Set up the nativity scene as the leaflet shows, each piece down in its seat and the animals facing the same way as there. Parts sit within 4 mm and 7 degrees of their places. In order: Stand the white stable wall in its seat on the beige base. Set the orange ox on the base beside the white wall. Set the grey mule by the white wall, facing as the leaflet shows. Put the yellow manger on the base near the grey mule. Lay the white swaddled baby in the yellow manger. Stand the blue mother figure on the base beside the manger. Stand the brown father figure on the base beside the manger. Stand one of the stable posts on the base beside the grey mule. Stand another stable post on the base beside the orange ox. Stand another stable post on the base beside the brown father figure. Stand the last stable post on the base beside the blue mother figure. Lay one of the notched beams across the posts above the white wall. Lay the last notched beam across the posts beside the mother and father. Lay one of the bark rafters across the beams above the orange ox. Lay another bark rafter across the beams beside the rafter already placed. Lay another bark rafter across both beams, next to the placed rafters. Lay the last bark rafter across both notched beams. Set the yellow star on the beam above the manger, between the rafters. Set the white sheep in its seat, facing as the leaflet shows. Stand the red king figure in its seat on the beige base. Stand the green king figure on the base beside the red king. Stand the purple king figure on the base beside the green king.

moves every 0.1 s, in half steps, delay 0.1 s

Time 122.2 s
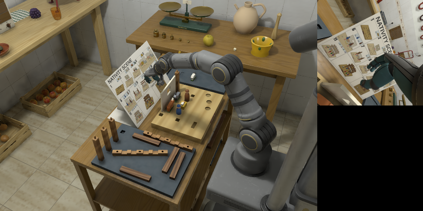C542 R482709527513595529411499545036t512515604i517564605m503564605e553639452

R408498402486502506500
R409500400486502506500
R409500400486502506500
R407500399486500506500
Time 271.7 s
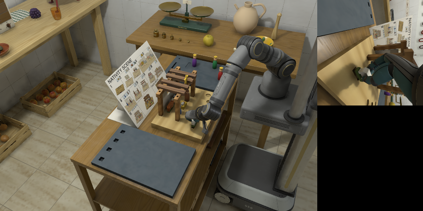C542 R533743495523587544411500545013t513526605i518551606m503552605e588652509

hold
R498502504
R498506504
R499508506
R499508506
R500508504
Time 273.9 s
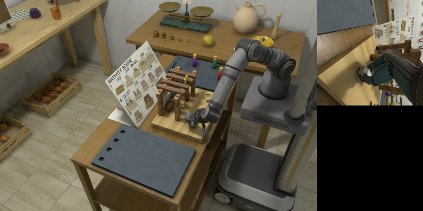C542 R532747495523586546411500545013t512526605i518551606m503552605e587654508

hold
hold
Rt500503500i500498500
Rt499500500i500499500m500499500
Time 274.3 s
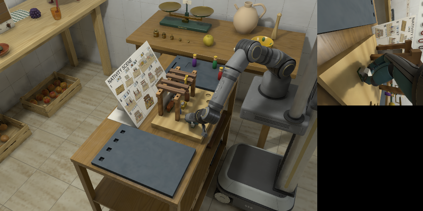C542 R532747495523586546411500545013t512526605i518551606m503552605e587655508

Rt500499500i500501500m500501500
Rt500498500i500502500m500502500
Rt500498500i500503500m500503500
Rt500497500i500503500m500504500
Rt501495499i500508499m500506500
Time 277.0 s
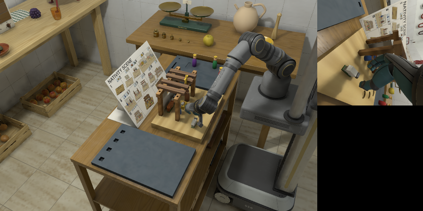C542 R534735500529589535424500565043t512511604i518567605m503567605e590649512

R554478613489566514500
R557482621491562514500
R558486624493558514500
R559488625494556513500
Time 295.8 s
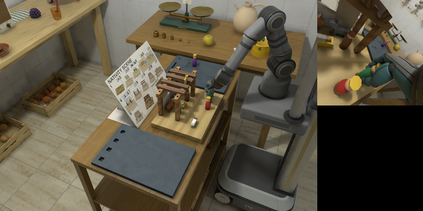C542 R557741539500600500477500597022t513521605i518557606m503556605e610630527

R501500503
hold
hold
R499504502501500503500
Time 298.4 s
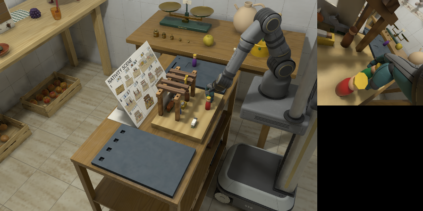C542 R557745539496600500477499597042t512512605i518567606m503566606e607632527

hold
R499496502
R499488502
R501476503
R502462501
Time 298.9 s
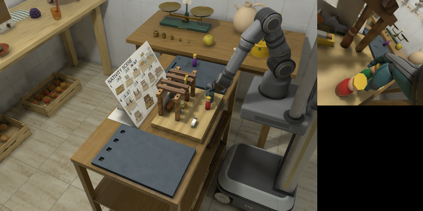C542 R557744539496600500477499597044t512511605i518568606m503568605e607632527

R502452501
R500444500
R499440502
R498436504
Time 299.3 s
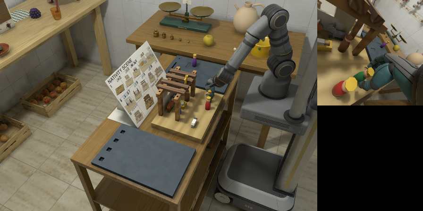C542 R558736539496600500477499597044t512511605i518568606m503568605e614629528

R497440521500504500500
R493450550501508498500
R489466586501514498500
R485480613501514498500
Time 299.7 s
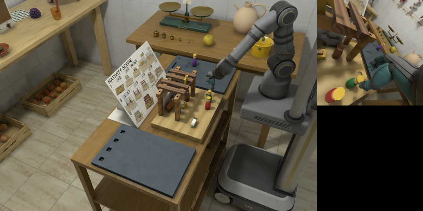C542 R557727544496600500479499598044t512511605i517568606m503568605e622626530

R483488625501514498500
R485492631501512498500
R484494633500512500500
R484496633500512500500
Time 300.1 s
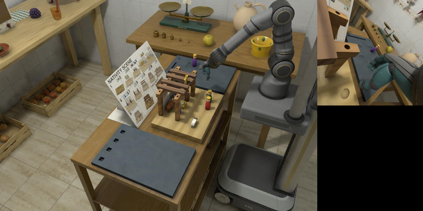C542 R554724564498600500487499599044t512511605i517568606m503568605e621627533

R484498633500512500500
R484500633501512498500
R482500632501512498500
R482500632501510498500
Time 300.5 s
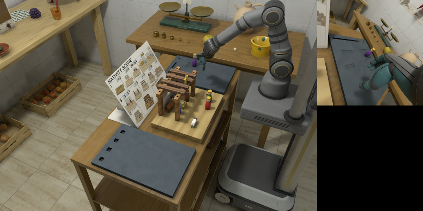C542 R551724587499600500494500600044t512511605i517568606m503568605e615629538

R482502632500512500500
R484502633502512501500
R483504630502512501500
R483506630500512500500
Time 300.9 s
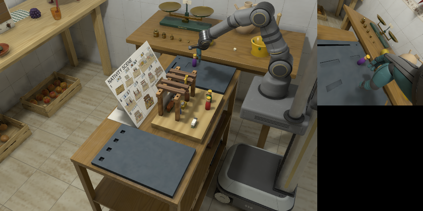C542 R549724609499600500501500600044t512511605i517568606m503568605e607633545

R483514621500514500500
R487524605500514500500
R489528573500512500500
R494528539
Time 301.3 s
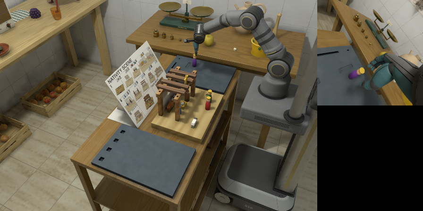C542 R546727629500600500509500600045t512511605i517568606m503568605e599642556

R496520513502502501500
hold
R498504499
hold
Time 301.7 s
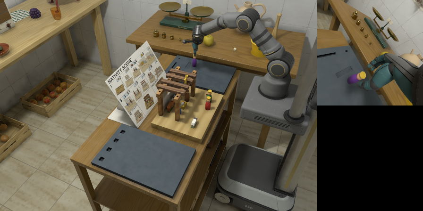C542 R546730632500600500511500599045t512511605i517568606m503568605e596646559

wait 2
R500508500
R501520503
R501538503499500497500
R498552504
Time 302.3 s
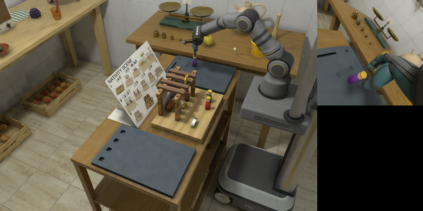C542 R546732632500600500511500599045t512511605i517568606m503568605e596646559

R499560502
R500562500501500498500
R500554500
R500544500
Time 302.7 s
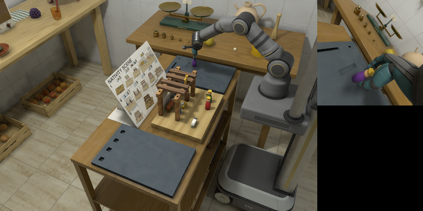C542 R546741632501600500511500599045t512511605i517568606m503568605e592651561

R499530502
hold
R500506500
hold
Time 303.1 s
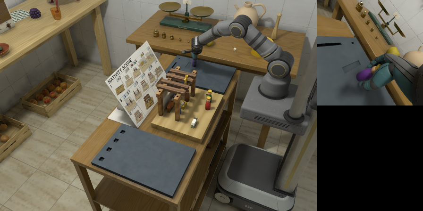C542 R545747633502600500511499599045t512511605i517568606m503568605e590655561

hold
hold
Rt500504500i500497500m500497500
Rt500506500i500495500m500495500
Ri500494500
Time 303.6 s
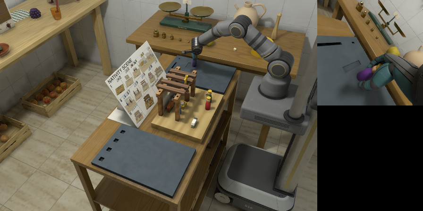C542 R545747632502600500511499599042t512512605i517567606m503566605e590655561

Rt500506500i500494500m500495500
Rt500505500i500493500m500495500
Rt500505500i500493500m500495500
Rt500505500i500493500m500495500
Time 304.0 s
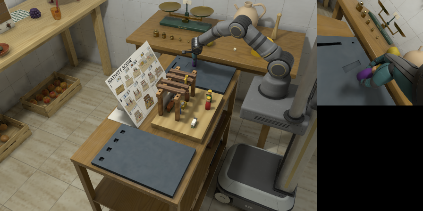C542 R545747632502600500511499599028t512518605i517559606m503560605e590655561

Rt500506499i500493499m500495500
Rt500501499i500498499m500495500
Rm500495500
Rt501505499i500496499m501500500
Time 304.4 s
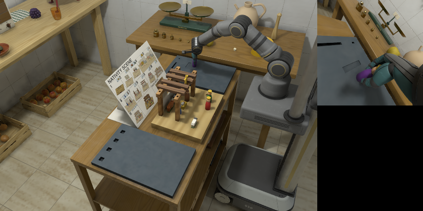C542 R545747632502600500511499599024t512519605i518556606m503555606e590655561

Rt501508499i500494499
Rm500501499
Ri500495499m500499499
R502498501
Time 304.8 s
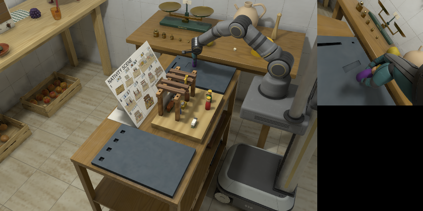C542 R545747632502600500511499599023t512520605i518555606m504556605e590655561

R502492501
R500480500
R502450492
R504424478
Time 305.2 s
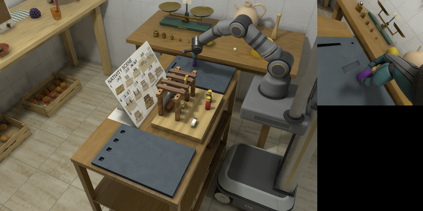C542 R546746632502600500511499599023t512520605i518556606m504556605e590654561

R508418446e540436464
R513432415
R517454393
R519470380
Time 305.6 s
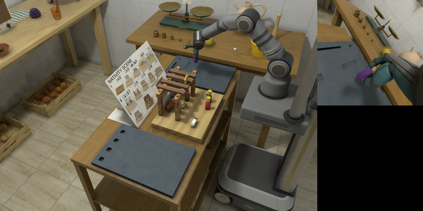C542 R547733623501600501511499599023t512520605i518556606m504556605e596645556

R520484376
R521490375
R521494375
R519496374
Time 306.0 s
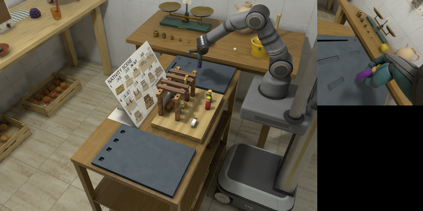C542 R550730602501600501511499599023t512520605i518556606m504556605e602636545

R519500374
R520502372499502502500
R520506372
R519508374
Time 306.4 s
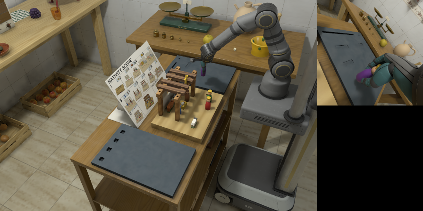C542 R554730580500600501511499599023t512520605i518556606m504556605e608631537

R520514376
R519524380
R516542403
R511556432
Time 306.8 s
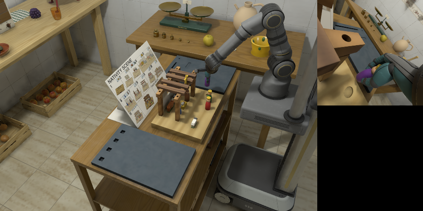C542 R557733559500600501512499599023t512520605i518556606m504556605e612630532

R506552465
R503538486
R501518498
hold
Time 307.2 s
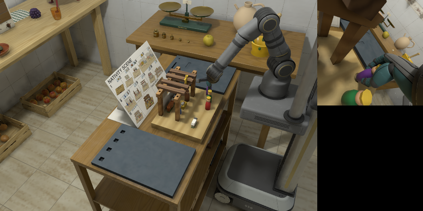C542 R558741552500600501512499599023t512520605i518556606m504556605e606632529

hold
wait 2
R500504504
R499508506t502506499
R499510506
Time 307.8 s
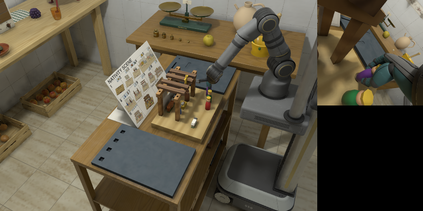C542 R558741553500600501512499599023t512520605i518556606m504556605e606633529

R499510506
R500510504
R500512504499500502500
R501514503
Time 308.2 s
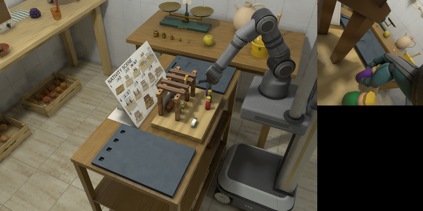C542 R558743554500600501512499599023t513520605i518556606m504555605e604633529

R499514502
R500510500
hold
hold
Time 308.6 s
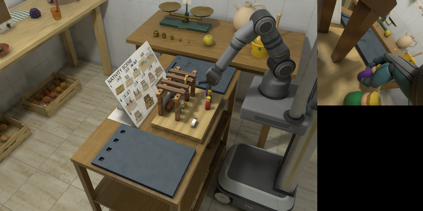C542 R558745554500600500512500599023t513520605i518555606m504555605e603634529

Rt500505499i499496499
Rt500502500i500499500
Rt500499500i500501500m500501500
Rt500498500i500501500m500502500
Rt500498500i500502500m500503500
Rt500497500i500503500m500503500
Rt500495500i500507500m500506500
Ri500508499m500507500
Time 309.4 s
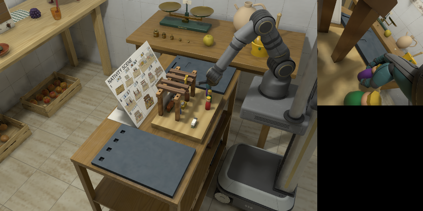C542 R558746553500600500512500599029t513517605i518559606m504558605e602634529

hold
Ri500503499
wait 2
R501498503
R501492503i500499500
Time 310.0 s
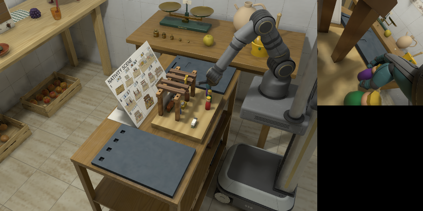C542 R558746553500600500512500599039t513513605i518566605m503565605e602634529

R501484503
R499470502
R499456502
R500446500
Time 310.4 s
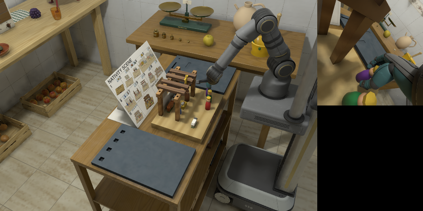C542 R558742554499600500512500599039t513513605i518565605m503565605e604633529

R502442501
R499442502
R494444508498498499500
R478446536498496499500
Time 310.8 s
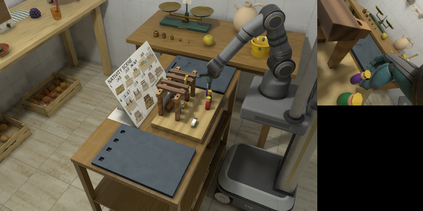C542 R558733554499600500512500599039t513513605i518565605m503565605e611630530

R463446567501492498500
R462442595500490500500
R474438608500488500500
R494432613500488500500
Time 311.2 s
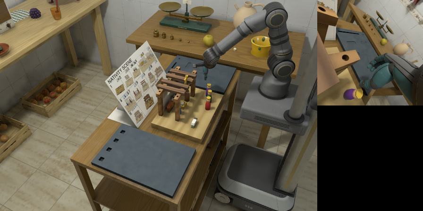C542 R553723564500600500507500600039t513513605i518565605m503565605e615628532

R512430613502488501500
R531430606502488501500
R547432599502490501500
R567440577500490500500
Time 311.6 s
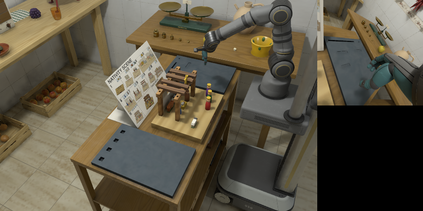C542 R555712583500600500500500600039t513513605i518565605m503565605e621627535

R576454555501490498500
R561474530501492498500
R539492512
R514500503500498500500
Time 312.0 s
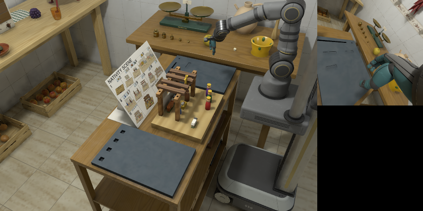C542 R566704592500600500495500600039t513513605i518565605m503565605e634625535

hold
hold
hold
hold
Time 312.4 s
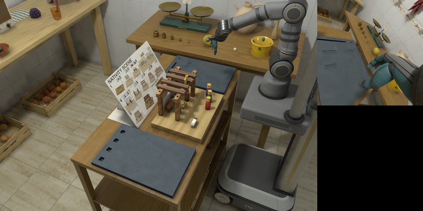C542 R567704592500600500494500600039t513513605i518565605m503565605e636625534

hold
hold
hold
hold
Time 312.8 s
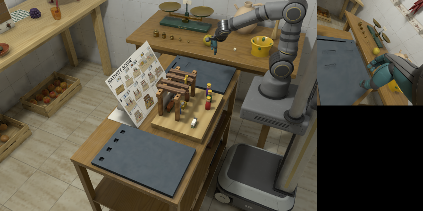C542 R567704592500600500494500600039t513513605i518565605m503565605e636625534

hold
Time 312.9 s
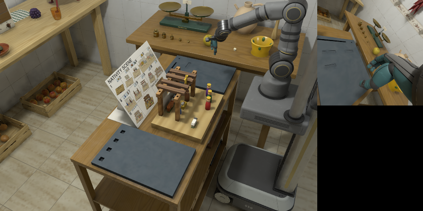C542 R567704592500600500494500600039t513513605i518565605m503565605e636625534

hold
R499500502
done
